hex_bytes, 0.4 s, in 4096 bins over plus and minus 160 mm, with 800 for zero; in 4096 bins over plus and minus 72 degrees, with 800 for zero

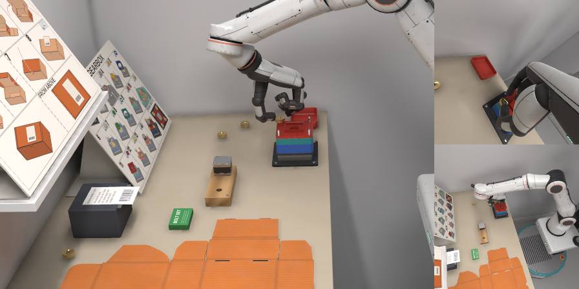R 98 791 1715, 4 100 1, 92 -4 40, 14, tips 25 42 154, 24 92 157, 9 62 103, -14 60 89, -30 56 80. Base. Camera 1677, -4 44 90, 100 9 0

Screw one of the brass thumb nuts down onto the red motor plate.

82081380E80583430CE6A8008008008008008008007FE80D8067E98177F97FE81E800800800
